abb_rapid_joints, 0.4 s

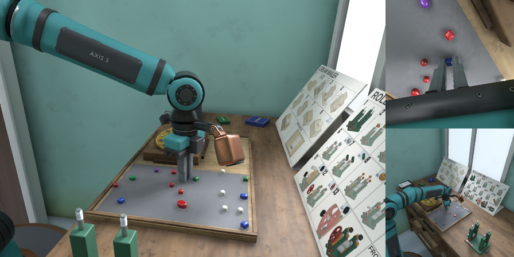R joints -35 0 113 0 66 39, 529 325 31, 0 0 -100, 7 100 0, 12. Camera 858 -190 389, -48 80 -35, 86 52 1
MoveAbsJ [-34.8,0.1,113.4,-0.1,66.3,38.8], vmax, fine, tool0;
g_MoveTo 11.5;

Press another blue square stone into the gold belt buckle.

MoveAbsJ [-34.7,-0.3,112.6,0.3,67.4,38.7], vmax, fine, tool0;
g_MoveTo 0.5;
